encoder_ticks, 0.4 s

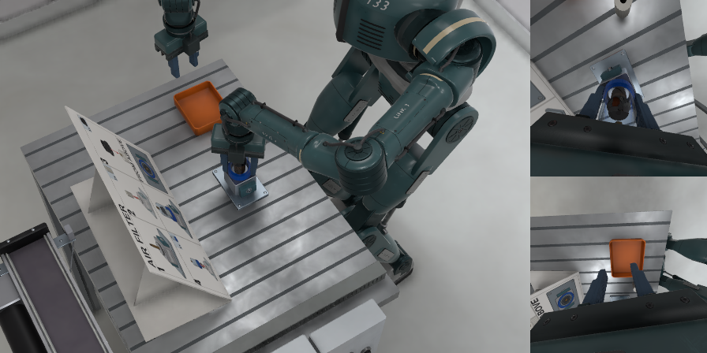R joints 106 46 -110 108 -82 79 138, 439 -191 151, 1 0 -100, -98 -20 -1, 41. L joints 89 24 -103 98 87 -76 -53, 439 61 68, 1 -1 -100, -79 61 -1, 50. Torso joints 360. Base. Camera 922 992 1575, -28 -48 -83, -86 50 0
3256,2567,801,3281,1117,2944,3622,41,3060,2323,876,3165,3036,1181,1443,50,360,0,0,2048

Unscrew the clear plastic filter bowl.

3257,2567,802,3280,1118,2946,3620,41,3058,2323,882,3162,3038,1176,2087,38,359,0,0,2048
